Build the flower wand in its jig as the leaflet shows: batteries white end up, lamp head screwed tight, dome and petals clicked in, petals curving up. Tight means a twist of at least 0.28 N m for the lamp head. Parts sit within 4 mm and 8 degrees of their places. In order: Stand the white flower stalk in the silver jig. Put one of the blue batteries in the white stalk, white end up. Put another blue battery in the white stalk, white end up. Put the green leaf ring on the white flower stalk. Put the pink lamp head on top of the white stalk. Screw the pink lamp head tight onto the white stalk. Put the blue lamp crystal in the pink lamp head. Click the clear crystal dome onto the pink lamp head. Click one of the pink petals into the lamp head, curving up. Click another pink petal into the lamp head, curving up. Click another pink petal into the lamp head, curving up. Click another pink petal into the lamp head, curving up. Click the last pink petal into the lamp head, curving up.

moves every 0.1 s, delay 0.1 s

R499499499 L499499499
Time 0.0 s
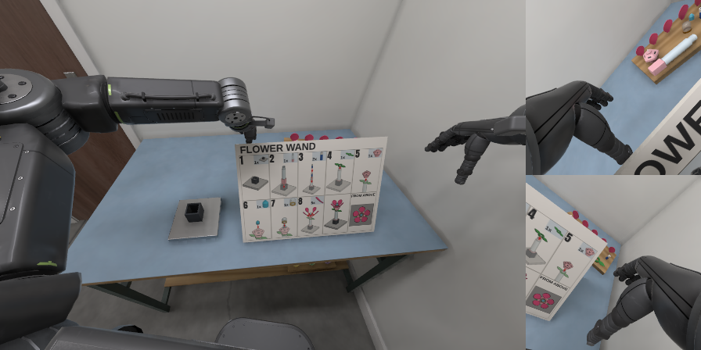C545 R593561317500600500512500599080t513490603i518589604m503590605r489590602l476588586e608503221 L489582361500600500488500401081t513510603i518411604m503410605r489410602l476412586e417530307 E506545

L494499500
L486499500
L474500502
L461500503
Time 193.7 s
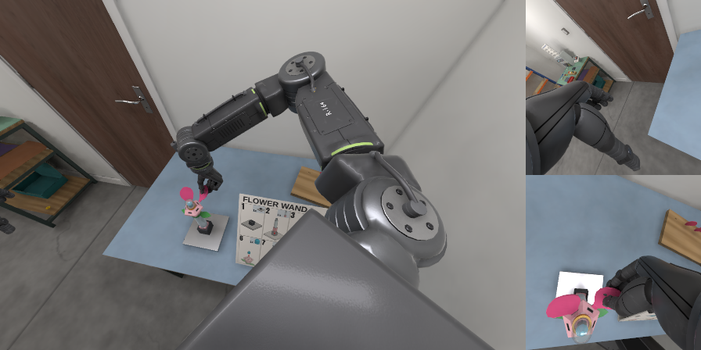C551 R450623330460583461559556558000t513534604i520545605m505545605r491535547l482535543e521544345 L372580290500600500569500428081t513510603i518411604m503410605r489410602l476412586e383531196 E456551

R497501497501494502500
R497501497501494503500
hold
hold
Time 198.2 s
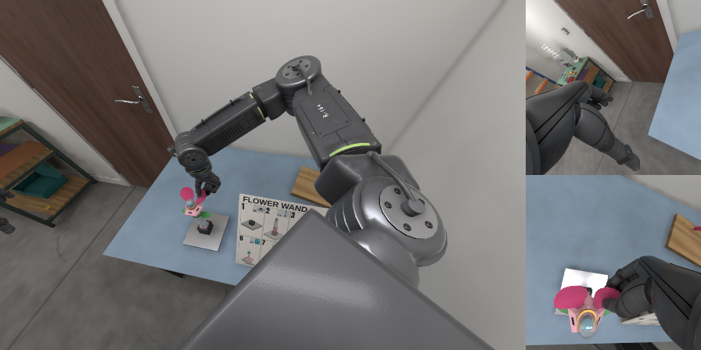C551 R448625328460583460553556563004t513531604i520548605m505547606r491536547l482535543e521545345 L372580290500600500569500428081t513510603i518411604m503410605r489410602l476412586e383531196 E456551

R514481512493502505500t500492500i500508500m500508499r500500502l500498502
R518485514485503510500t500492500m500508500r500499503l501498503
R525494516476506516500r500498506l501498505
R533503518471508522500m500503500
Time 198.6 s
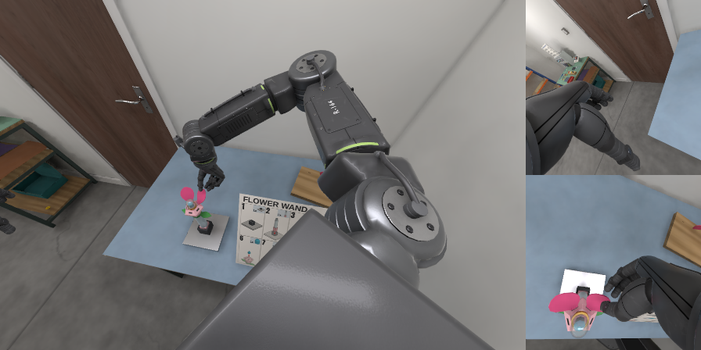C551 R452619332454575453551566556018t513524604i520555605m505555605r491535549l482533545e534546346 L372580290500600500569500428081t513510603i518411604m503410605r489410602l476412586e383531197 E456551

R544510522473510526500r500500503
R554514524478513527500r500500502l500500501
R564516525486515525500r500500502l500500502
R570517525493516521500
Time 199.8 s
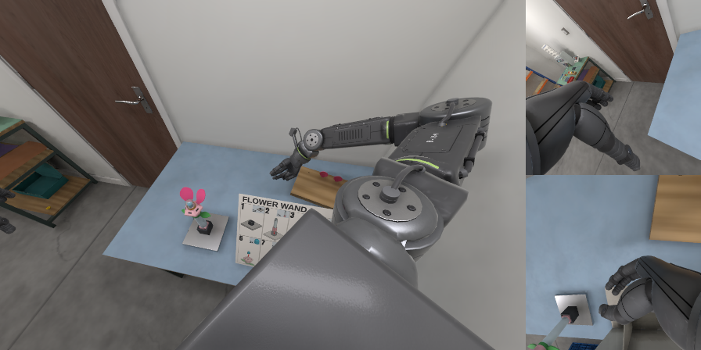C551 R515632355414540469530589533022t513522604i520556605m505557605r492534555l482533550e594553315 L371580290500600500569500428081t513510603i518411604m503410605r489410602l476412586e382531197 E456551

R570512520513497475500
R567512521512495471500
R563513521511492468500
R560514521510491465500
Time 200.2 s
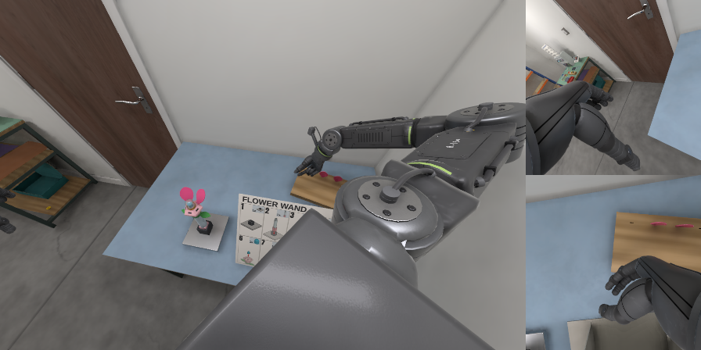C551 R537636361427563474549575545022t513522604i520556605m505557605r492534555l482533550e597551311 L371580290500600500569500428081t513510603i518411604m503410605r489410602l476412586e382531197 E456551

R556515521509489463500
R552516521509488462500
R549518520508487461500
R545519520509486461500
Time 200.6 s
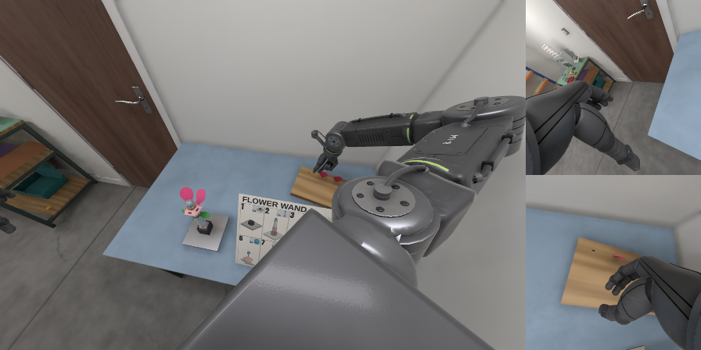C551 R560643369467591475569542560022t513522604i520556605m505557605r492534555l482533550e594550315 L371580290500600500569500428081t513510603i518411604m503410605r489410602l476412586e382531197 E456551

R541521519509485460500
R537523517510483461500
R532524514510482463500
R527524511510480467500
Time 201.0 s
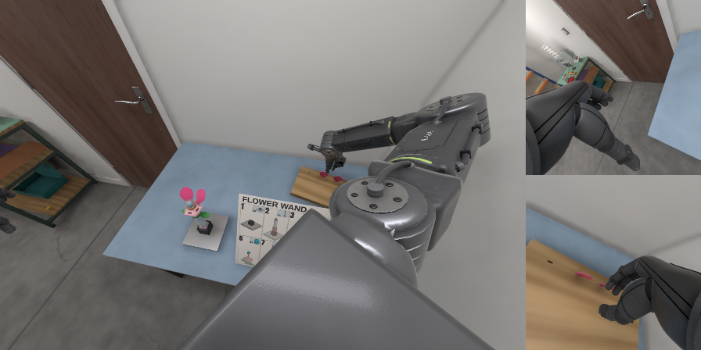C551 R576651375514597482567504574022t513522604i520556605m505557605r492534555l482533550e587555323 L371580290500600500569500428081t513510603i518411604m503410605r489410602l476412586e382531197 E456551

R520523508509480471500
R515522505508481476500
R510522502506486483500
R506521501504492490500e481518512
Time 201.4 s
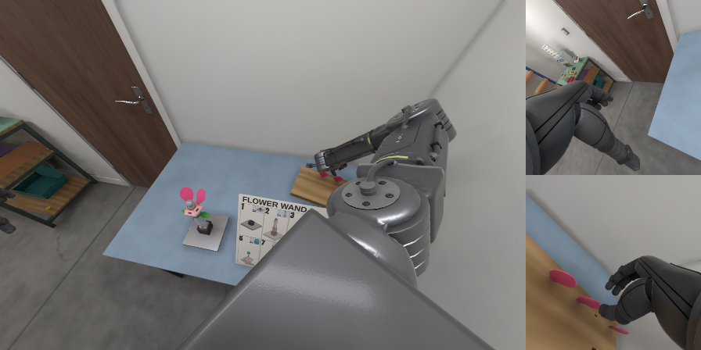C551 R585659378547588497546479586022t513522604i520556605m505557605r492534555l482533550e581562328 L371580290500600500569500428081t513510603i518411604m503410605r489410602l476412586e382531197 E456551

R503515500e485511509
hold
hold
hold
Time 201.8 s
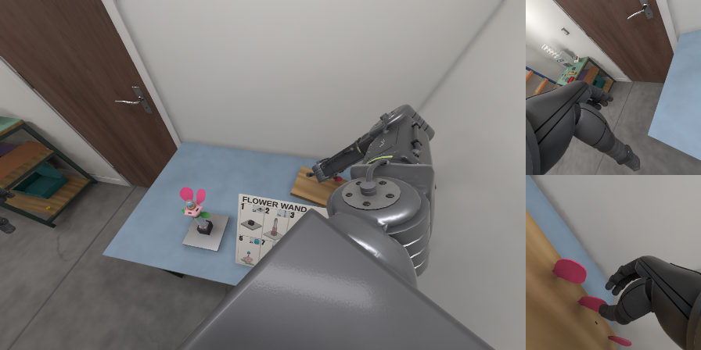C551 R587664378552585501541474588022t513522604i520556605m505557605r492534555l482533550e577565330 L371580290500600500569500428081t513510603i518411604m503410605r489410602l476412586e382531197 E456551

hold
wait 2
R499498499
R498498499
hold
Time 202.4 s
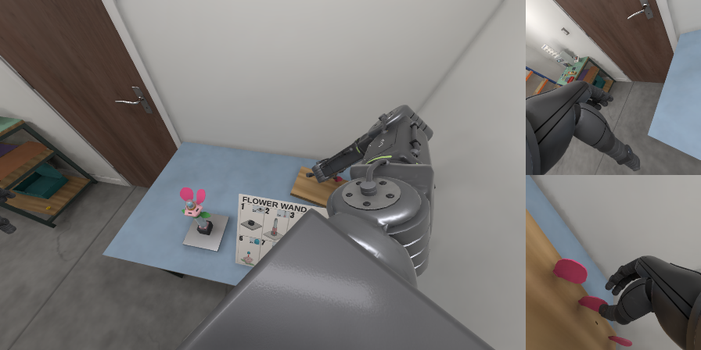C551 R587664379552585501541474588022t513522604i520556605m505557605r492534555l482533550e577565330 L371580290500600500569500428081t513510603i518411604m503410605r489410602l476412586e382531197 E456551

hold
hold
R505506499
R509513499500499500500
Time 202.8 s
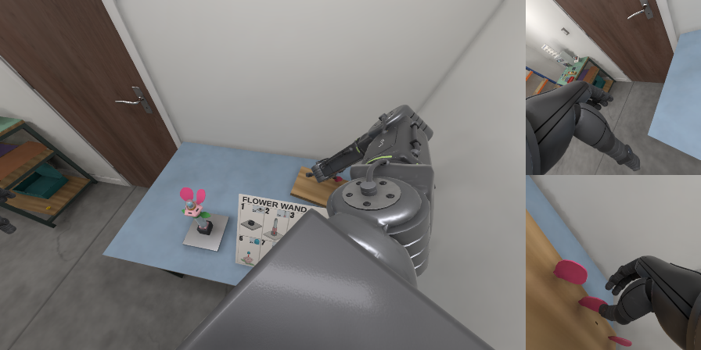C551 R587664379552585501541474588022t513522604i520556605m505557605r492534555l482533550e577565330 L371580290500600500569500428081t513510603i518411604m503410605r489410602l476412586e382531197 E456551

R511517499
R510516499t500502500i500498500m500498500
R507512499t500504500i500495500m500495500
R506508499
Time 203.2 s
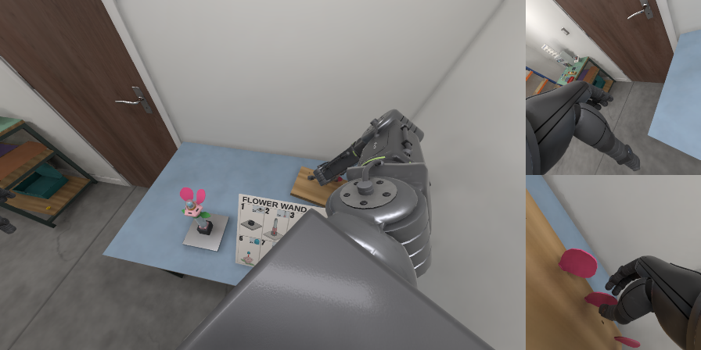C551 R590669379552585501540474588020t513523604i520556605m505556605r492534555l482533550e575568331 L371580290500600500569500428081t513510603i518411604m503410605r489410602l476412586e382531197 E456551

R504505498t499504500i500495500m500495500
Rt499503500i500495500m500495500
Rt500503500i500495500m500495500
Rt500504500i500495500m500495500
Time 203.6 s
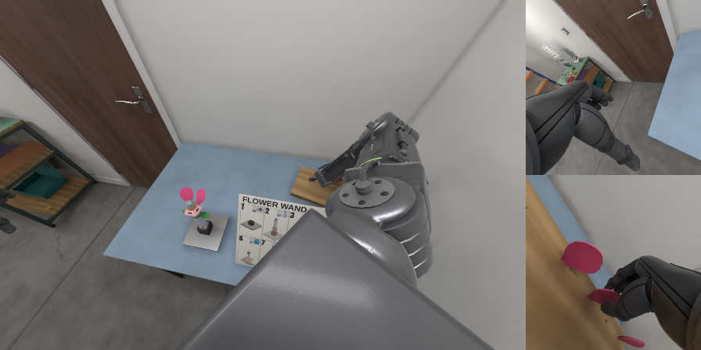C551 R591671378552585501540474588008t512528604i520548605m505549605r492534555l482533550e574570331 L371580290500600500569500428081t513510603i518411604m503410605r489410602l476412586e382531197 E456551

Rt500504500i500495500m500495500
R500499499t500504500i500495500m500495500
Rt500501500i499498500m500499500
Rt502515494i497492496m499493496r500500499l500500499
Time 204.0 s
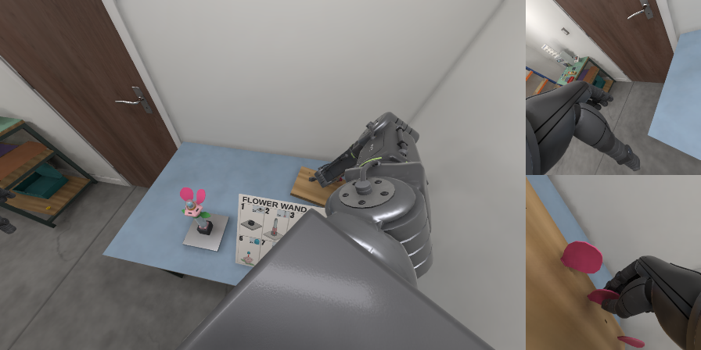C551 R591671379552585501540474588003t513530605i521545606m506545606r492534555l482533550e574570331 L371580290500600500569500428081t513510603i518411604m503410605r489410602l476412586e382531197 E456551

R500496499t504529485i496485492m499487491r500500497l500500498
R500490499t506537477i495480489m498482488l501500498
R500478499t506535478i497480489l501501498
R500465498i499479489r500500498l501501498
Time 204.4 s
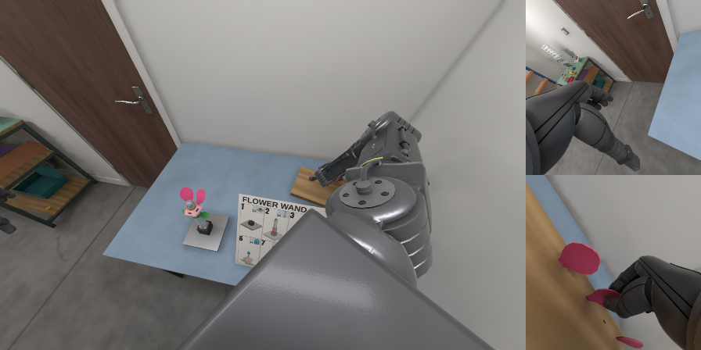C551 R591669378552585501540474588000t512533604i517545605m504544605r492534553l482533548e574569331 L371580290500600500569500428081t513510603i518411604m503410605r489410602l476412586e382531196 E456551

R497461498495497497500i496480489r500500498
R491466498486492492500t505534479r500500498l500500498
R482474499477486488500
R474479499472482486500i495481490m498482488r500500498l500500498
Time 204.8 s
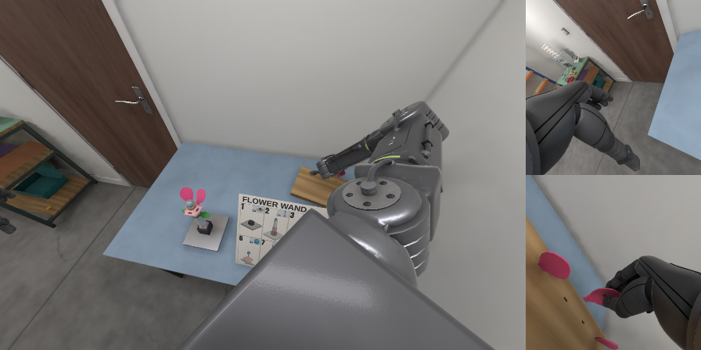C551 R589657378558581495531483593000t513533604i520544605m506545605r492534550l482533545e582561327 L371580290500600500569500428081t513510603i518411604m503410605r489410602l476412586e382531197 E456551

R468480498470478488500
R464479496470476490500
R461479494471475492500r500501498l500501499
R458478492472473494500
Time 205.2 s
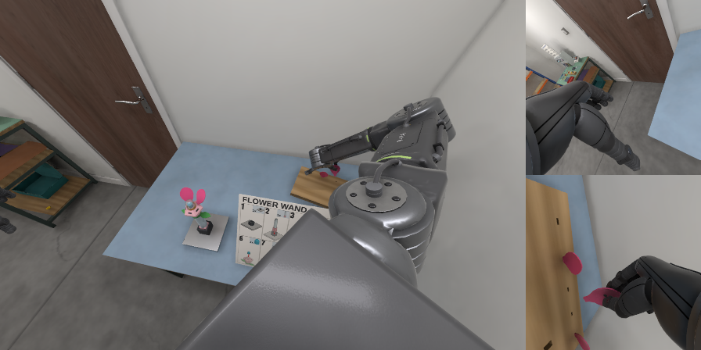C551 R577650377571569486505515599000t513533604i519545605m505544605r492534549l482534544e583558326 L371580290500600500569500428081t513510603i518411604m503410605r489410602l476412586e382531197 E456551

R455478491472471496500
R454477491473469497500
R453476489475467499500
R453475487476466500500
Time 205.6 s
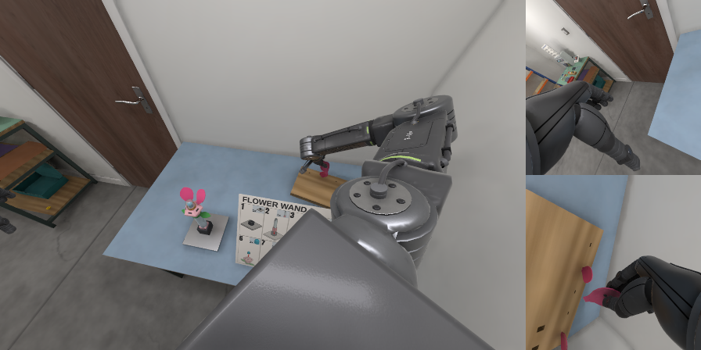C551 R562642375577563492473545585000t513533604i519545605m505544605r492535547l482534543e584556326 L371580290500600500569500428081t513510603i518411604m503410605r489410602l476412586e382531197 E456551

R452474485478465501500
R452473484479464502500
R452472483481462503500t504533479r500501499l500501499
R453472482482461503500
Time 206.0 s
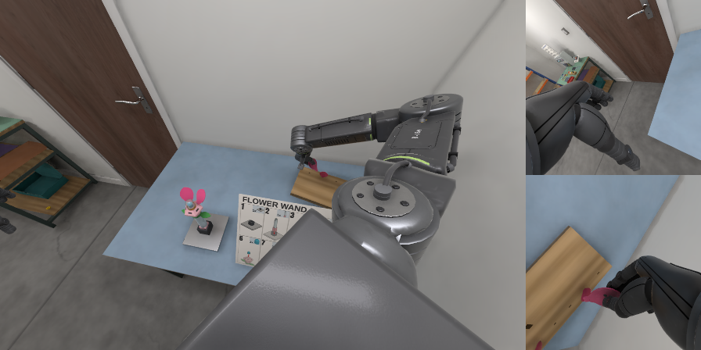C551 R546633371576564509442562553000t513533604i519545605m505544605r492535547l482535543e585555325 L371580290500600500569500428081t513510603i518411604m503410605r489410602l476412586e382531197 E456551

R454472481484460504500
R454472479486459504500
R455472478488459504500
R456472476489458504500
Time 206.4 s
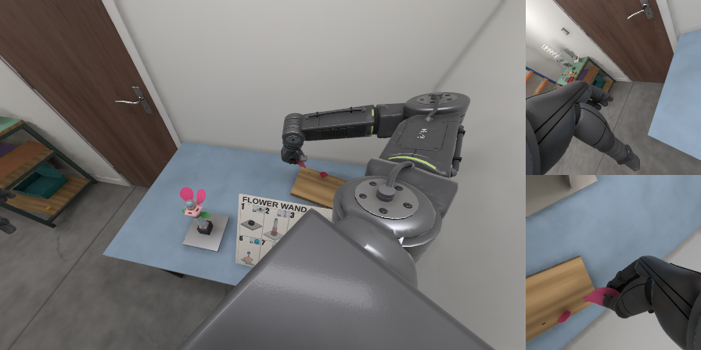C551 R530624365564570532424564509000t513533603i519545605m505545605r492536547l482535542e584554326 L371580290500600500569500428081t513510603i518411604m503410605r489410602l476412586e382531197 E456551

R457473475490458505500
R457474474491457505500
R458475473493456505500
R459476472494456505500
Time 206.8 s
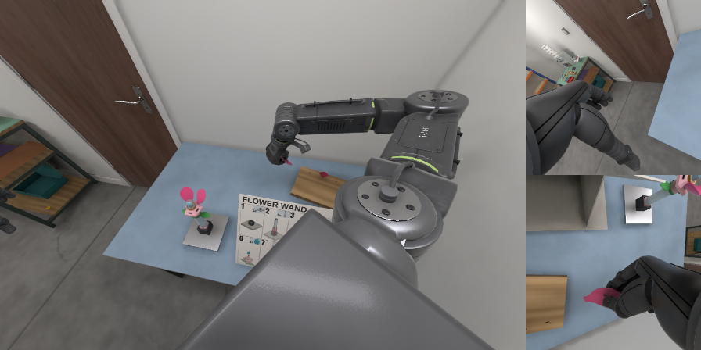C551 R516616359542577548426560470000t513533603i519545605m505545605r492536547l482535542e583553327 L371580290500600500569500428081t513510603i518411604m503410605r489410602l476412586e382531197 E456551

R460478470495456505500
R461481469496456505500t503533480
R462484468497455505500e483498513 Le500501501
R462486466497455505500
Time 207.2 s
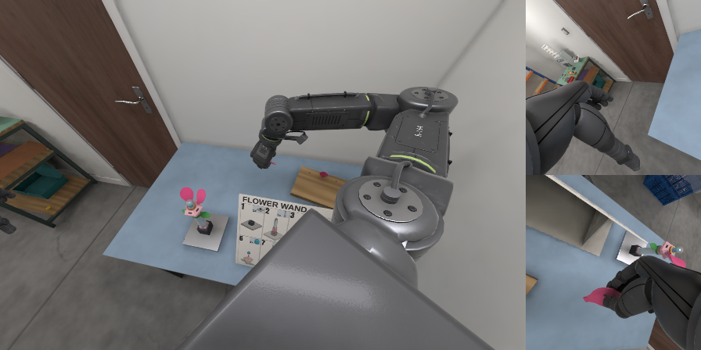C551 R500609348505581558453554430000t513533603i519545605m505545605r492536547l482535542e579554331 L371580290500600500569500428081t513510603i518411604m503410605r489410602l476412586e382531197 E456551

R463488465498454505500
R464492464498454504500
R465496463498454504500
R465499463498454504500
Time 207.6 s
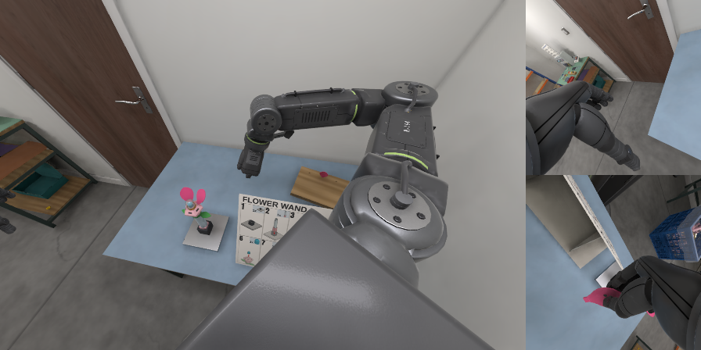C551 R486606337471582550493551414000t512533603i519545605m505545605r492536547l482535542e571553336 L371580290500600500569500428081t513510603i518411604m503410605r489410602l476412586e382531197 E456551

R466503463498454504500
R467507463498454504500e460503517
R468512464498455504500
R468516467499455504500
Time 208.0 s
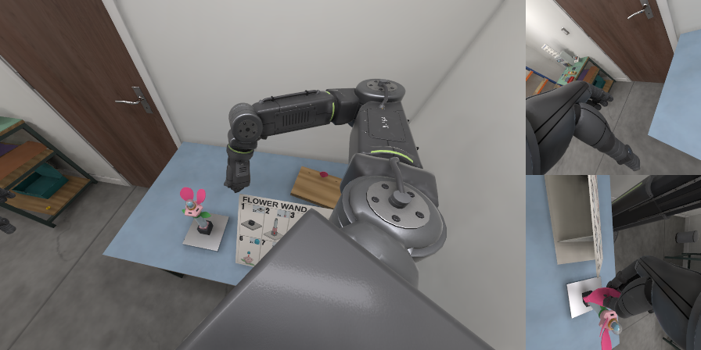C551 R473607324447581526537550421000t512533603i519545605m505545605r492536547l482535542e558554342 L371580290500600500569500428081t513510603i518411604m503410605r489410602l476412586e382531197 E456551

R469521470499456504500
R470524474500458505500
R472524480500463506500
R474522486501467506500
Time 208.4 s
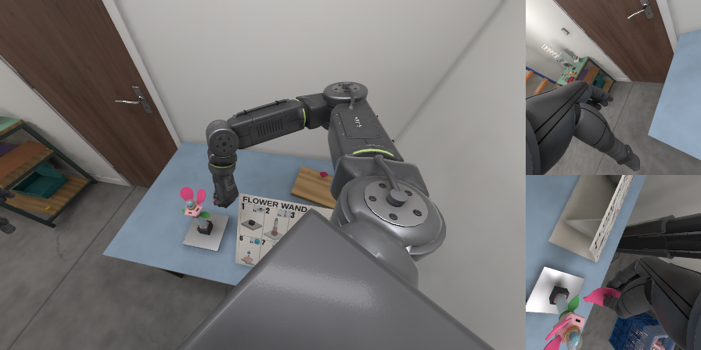C551 R462615314437578496568552448000t512533603i519545605m505545605r492536547l482535542e543559345 L371580290500600500569500428081t513510603i518411604m503410605r489410602l476412586e382531197 E456551

R477519492501474506500
R479517497501481504500e473508500
R483514501501489503500e480504500
R487511503
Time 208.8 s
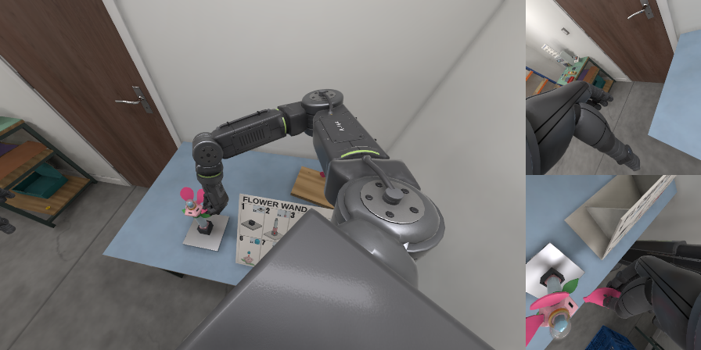C551 R455622312437575480576556467000t512533603i519545605m505545605r492536547l482535542e534562345 L372580290500600500569500428081t513510603i518411604m503410605r489410602l476412586e382531197 E456551

R492507503
hold
hold
R501500499t502532480
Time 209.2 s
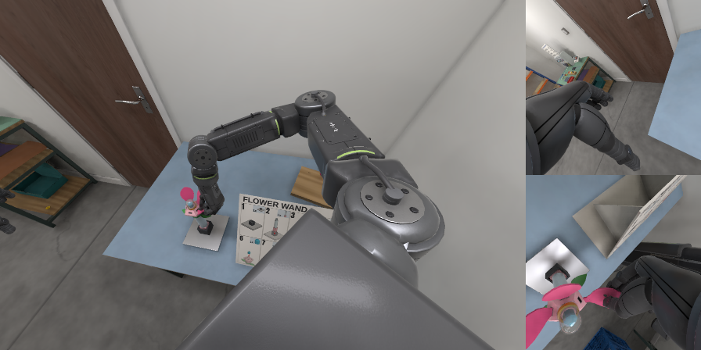C551 R452623313436574479576556468000t512533603i519545605m505545605r492536547l482535542e532563345 L372580290500600500569500428081t513510603i518411604m503410605r489410602l476412586e383531197 E456551

hold
hold
hold
hold
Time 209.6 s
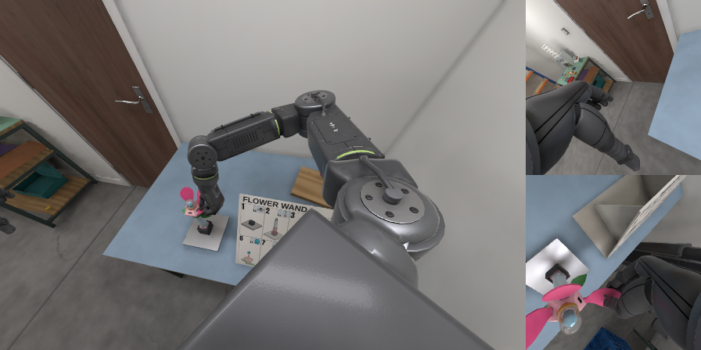C551 R452623313436574479576556468000t512533603i519544605m505545605r492536547l482535542e532563345 L372580290500600500569500428081t513510603i518411604m503410605r489410602l476412586e382531197 E456551

R502500500
hold
hold
hold
R499500500499501499500
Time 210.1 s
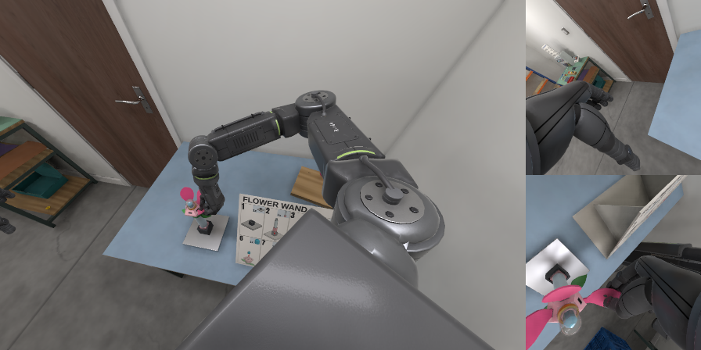C551 R453624313436574479576556468000t512533603i519544605m505545605r492536547l482535542e532563345 L372580290500600500569500428081t513510603i518411604m503410605r489410602l476412586e382531197 E456551

R497501502498502497500e492498500
hold
hold
hold
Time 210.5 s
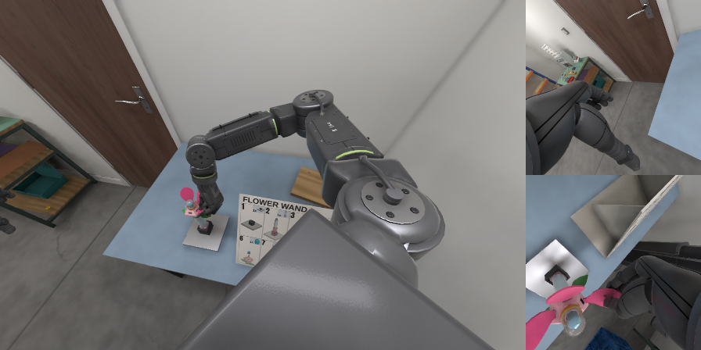C551 R452624314438575479577554466000t512533603i519544605m505545605r492536547l482535542e530562345 L372580290500600500569500428081t513510603i518411604m503410605r489410602l476412586e382531197 E456551

hold
R500500500499500500500
R499501501
R498502501t504532481m498481487
R497502501
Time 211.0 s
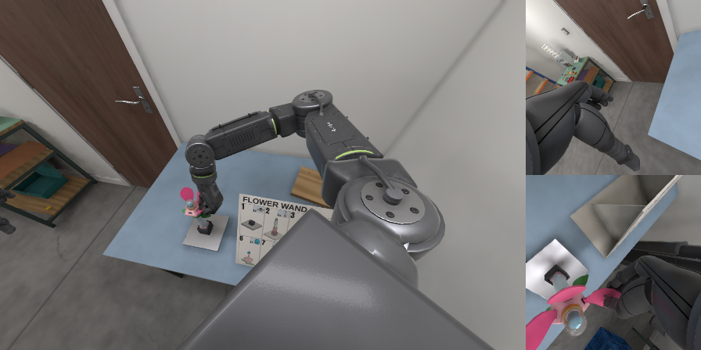C551 R451624314438575478577553465000t512533603i519544605m505545605r492536547l482535542e530562345 L372580290500600500569500428081t513510603i518411604m503410605r489410602l476412586e382531197 E456551

R497503501
R498502501
R499502500
hold
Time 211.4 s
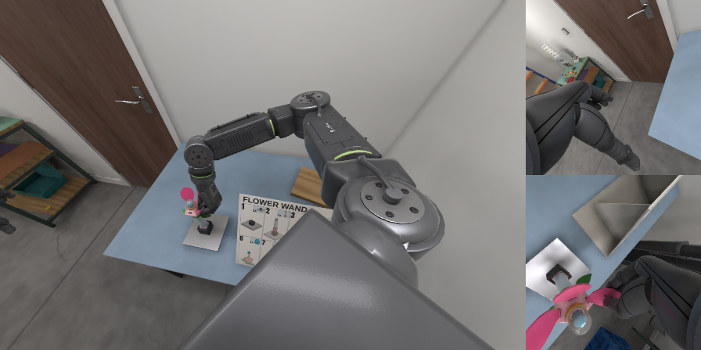C551 R450625315438575478577553465000t512533603i519544605m506545605r492536547l482535542e529563345 L372580290500600500569500428081t513510603i518411604m503410605r489410602l476412586e382531197 E456551

hold
hold
R498501500
R496502501
R494503502
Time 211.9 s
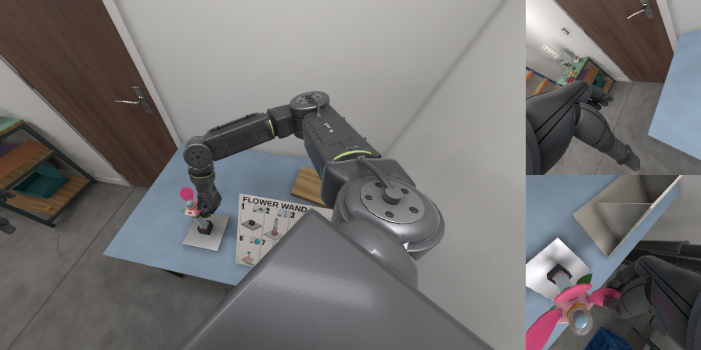C551 R449626315438575478577553465000t512533603i519544605m506544605r492536547l482535542e528563345 L372580290500600500569500428081t513510603i518411604m503410605r489410602l476412586e382531197 E456551

R493504503
R493505503500499500500
R493506503
R494506503
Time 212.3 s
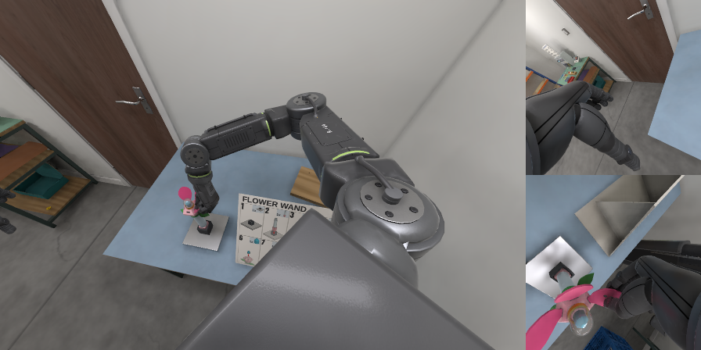C551 R447626316438575478577553466000t511533603i519544605m505544605r492536547l482535542e525564346 L371580290500600500569500428081t513510603i518411604m503410605r489410602l476412586e381531198 E456551

R494506503
Rt507534479m498482489
hold
R499504500
R502502498
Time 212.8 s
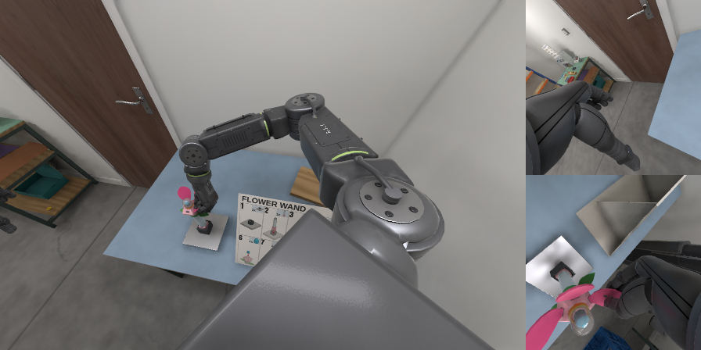C551 R447626317438575478577553466000t511533603i519544605m505545605r492536547l482535542e525564346 L371580290500600500569500428081t513510603i518411604m503410605r489410602l476412586e381532198 E456551

R505501497
R508499496
R508499495
R506498496
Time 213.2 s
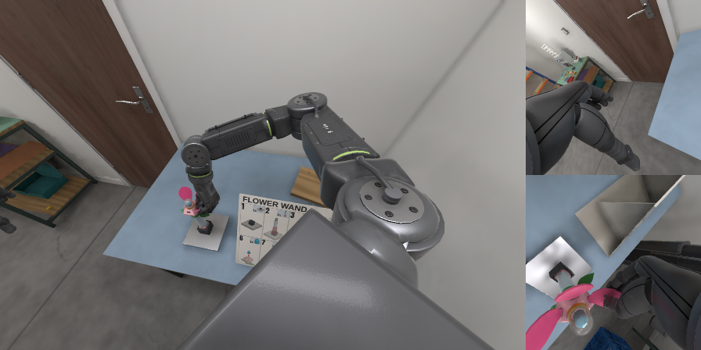C551 R449626315438575478577553466000t512533603i519544605m505545605r492536547l482535542e528564345 L371580290500600500569500428081t513510603i518411604m503410605r489410602l476412586e382531197 E456551

R505497497
R504497498
hold
hold
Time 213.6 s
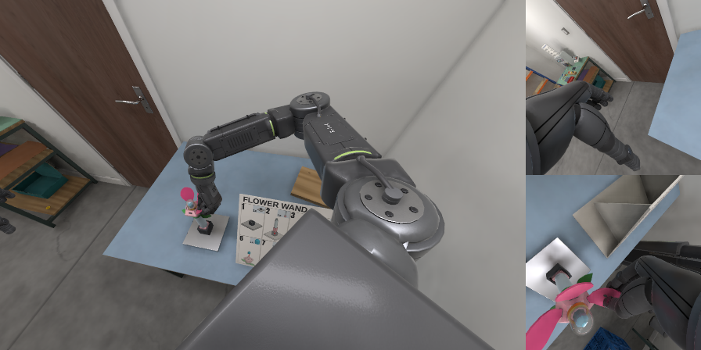C551 R450625314438575478577553466000t512533603i519544605m505545605r492536547l482535542e529564345 L372580290500600500569500428081t513510603i518411604m503410605r489410602l476412586e382531196 E456551

hold
R500500499
R498501499501500500500t503527485i497485492m499486491
Rt501510496i499495498m500495497
R500500500t500499500i500501500m500501500
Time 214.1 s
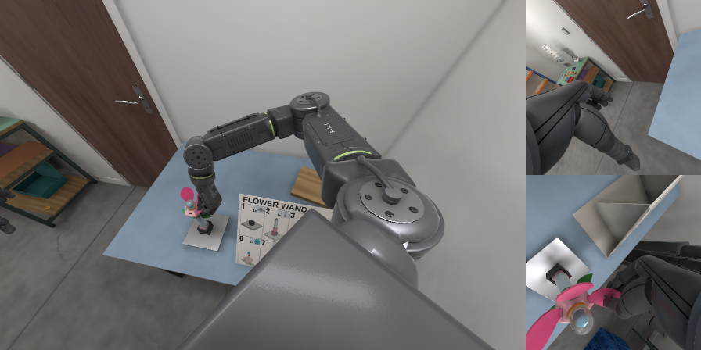C551 R450626314438576478577554466000t512533603i519545605m505545605r492536547l482535542e528564345 L372580290500600500569500428081t513510603i518411604m503410605r489410602l476412586e382531196 E456551

R502498500e500495501
Rt500498500i500501500m500501500
R504495500t500498500i500502500m500502500
R506493501t500495500i500506500m500506500r500499501l500499501
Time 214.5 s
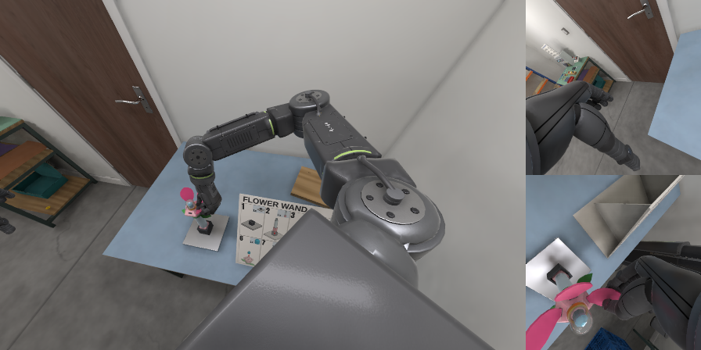C551 R450625314438576478577554466005t512530604i519547606m505547606r492536547l482535542e529562345 L372580290500600500569500428081t513510603i518411604m503410605r489410602l476412586e383531196 E456551

R509490502t500492500i500509499m500509499r500498503l501498502
R511488503t500494501m500507500r500499505l500499503e509491501
R511487503r500499504l501498504e510486502
R510488503i501501500m500501500l500499505e507487501
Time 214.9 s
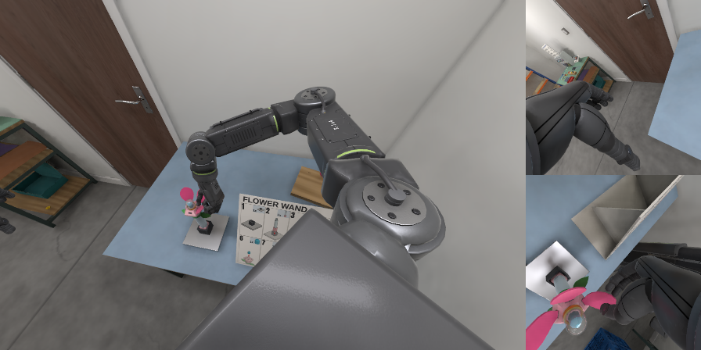C551 R453622315438575479577554466020t512523604i519556605m505556606r492534551l482534546e532560346 L372580290500600500569500428081t513510603i518411604m503410605r489410602l476412586e382531197 E456551

R507492501r500501503e505491501
Rr500501503
Rl500500501
hold
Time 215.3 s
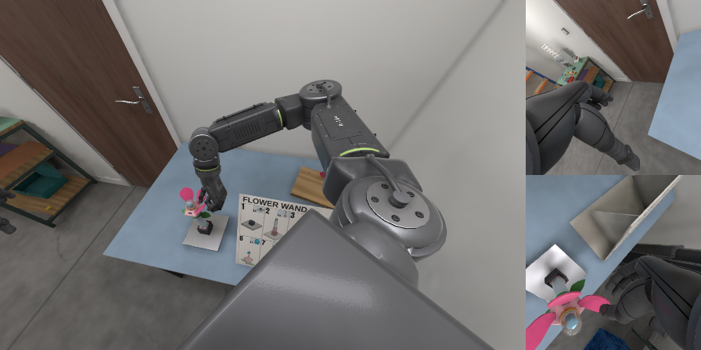C551 R455619316438576478577554466020t512523605i520556605m505556605r492535554l482533549e533557346 L372580290500600500569500428081t513510603i518411604m503410605r489410602l476412586e382531197 E456551

Rr500499501
hold
R501499501501504500500t500499500i500501501m500501500
R502499505502509500500
R504499510504518500500i500501500
R507498515505527500500
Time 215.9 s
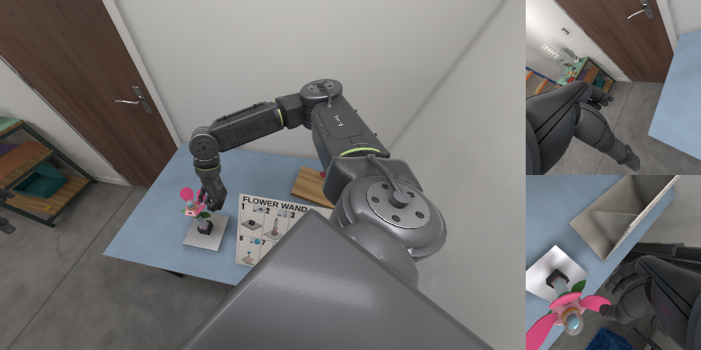C551 R455619317437576483575554462022t512522605i520557606m505557605r492534555l482533550e535557346 L372580290500600500569500428081t513510603i518411604m503410605r489410602l476412586e382531197 E456551

R508497519506534501500
R509497521506539501500
R510497523504541502500e520495498
R511497523503543503500
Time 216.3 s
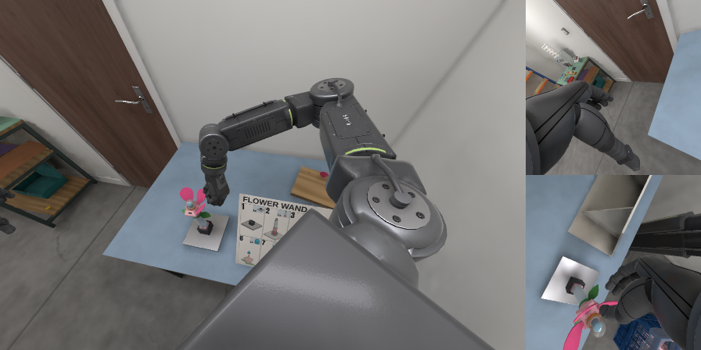C551 R457619325436576514555558440022t512522605i520557605m505557605r492534555l482533550e542556345 L372580290500600500569500428081t513510603i518411604m503410605r489410602l476412586e382531197 E456551

R512497524501543504500
R513498524500543504500
R514498524499543504500
R516499524498543505500
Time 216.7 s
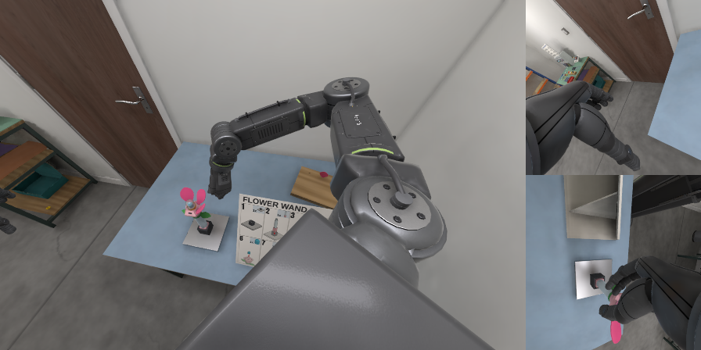C551 R461618333446573542522560423022t512522605i520557605m505557605r492534555l482533550e548555345 L371580290500600500569500428081t513510603i518411604m503410605r489410602l476412586e382531197 E456551

R518500524497543505500
R521501524497543505500
R523501524497543505500
R525501524497544504500
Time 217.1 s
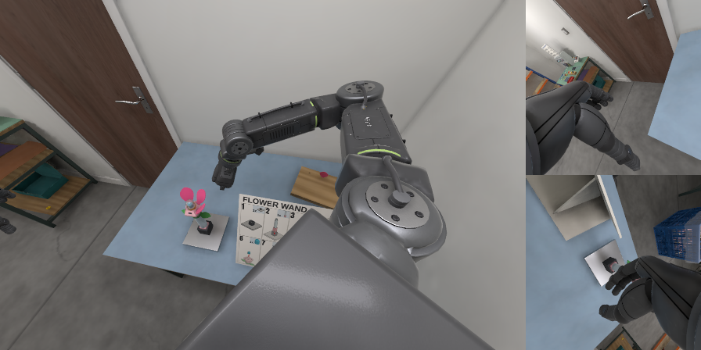C551 R468618343472572563473557422022t512522605i520557605m505557605r492534555l482533550e557557342 L371580290500600500569500428081t513510603i518411604m503410605r489410602l476412586e382531197 E456551

R528503524497544504500
R529504524497544504500e517498494
R532506524497544504500
R534507523498544504500
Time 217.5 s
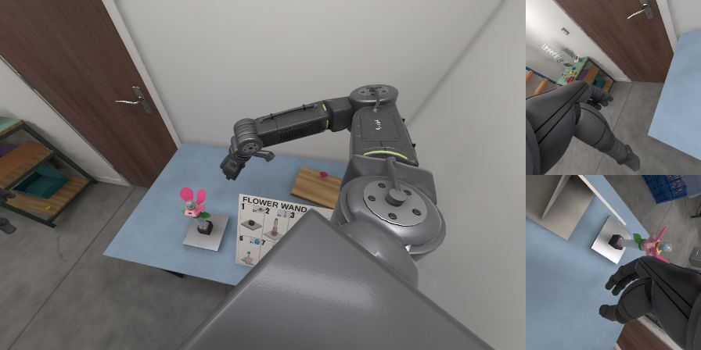C551 R479620352503574567435552444022t512522605i520557605m505557605r492534555l482533550e563556340 L371580290500600500569500428081t513510603i518411604m503410605r489410602l476412586e382531197 E456551

R536508523499544504500
R538509522500543504500
R540511522501543504500
R541512522502543504500
